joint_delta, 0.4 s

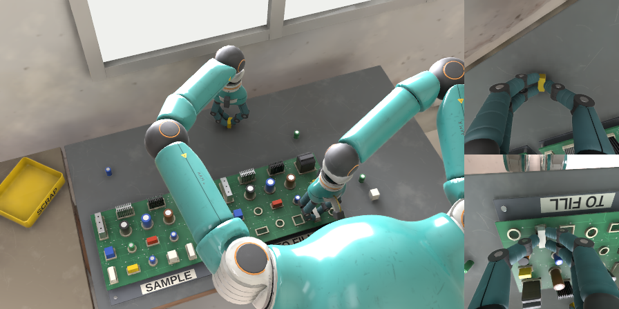R joints 130 44 -87 136 92 -71 23, 298 2 42, 4 10 -99, -11 99 9, 6, tips 0 -11 144, 12 12 146, -12 12 146. L joints 118 50 -87 69 -80 83 -70, 631 151 26, 0 0 -100, -41 -91 0, 5, tips 0 11 144, 12 -11 146, -12 -11 146. Torso joints 361. Base. Camera -328 350 1289, 55 -12 -83, -20 -98 1

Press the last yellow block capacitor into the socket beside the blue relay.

R504503504499507498496512t500494501i500507500m500507500 L513512506519505515506495t500477488i500522489m500520490
